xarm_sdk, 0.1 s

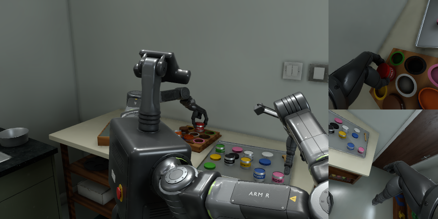R 416 -186 231, 0 0 -100, 94 34 0, 96, tips 15 -12 123, 21 106 124, 4 106 125, -13 107 122, -28 104 102. L 526 635 59, 1 0 -100, -100 -2 -1, 38, tips 14 -21 124, 24 -74 125, 6 -73 125, -10 -43 56, -22 -42 51. Base. Camera -222 -781 646, 34 89 -29, 93 -36 -1
right.set_servo_cartesian([416.0, -185.6, 231.1, 179.9, 0.0, 110.0])
right.set_gripper_position(850)
right.move_thumb(14.9, -12.1, 123.1)
right.move_index(21.1, 105.7, 124.2)
right.move_middle(3.9, 106.3, 125.3)
right.move_ring(-12.5, 106.7, 121.6)
right.move_little(-28.2, 104.4, 102.2)
left.set_servo_cartesian([526.1, 635.0, 58.8, -179.5, 0.0, -88.7])
left.set_gripper_position(338)
left.move_thumb(14.3, -20.7, 124.1)
left.move_index(24.1, -74.4, 125.5)
left.move_middle(6.1, -73.4, 124.9)
left.move_ring(-9.7, -42.9, 56.3)
left.move_little(-22.0, -41.7, 51.3)
base.move(0.0, 0.0, 0.0)

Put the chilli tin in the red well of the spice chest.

right.set_servo_cartesian([416.0, -185.5, 231.1, 179.9, -0.1, 110.0])
left.set_servo_cartesian([525.3, 633.8, 50.1, -179.9, 0.0, -88.8])
left.set_gripper_position(204)
left.move_thumb(17.0, -44.5, 118.2)
left.move_index(21.9, -61.5, 122.4)
left.move_middle(6.3, -61.7, 121.2)
left.move_ring(-9.8, -43.1, 56.2)
left.move_little(-21.4, -40.9, 51.9)
base.move(-0.2, 0.0, 0.0)
